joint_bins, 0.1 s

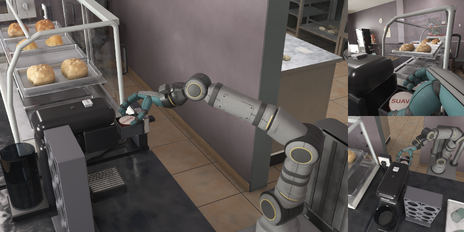R joints 85 -20 37 90 20 43 48, 442 -238 210, 76 1 -65, 12 -98 13, 53, tips 13 7 104, 18 71 105, 3 73 105. Torso joints 533. Camera 772 751 781, -38 -79 -48, -90 43 -1

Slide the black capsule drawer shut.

125 127 121 124 132 133 125 168 128 128 128 128 128 128 128 128 128 128
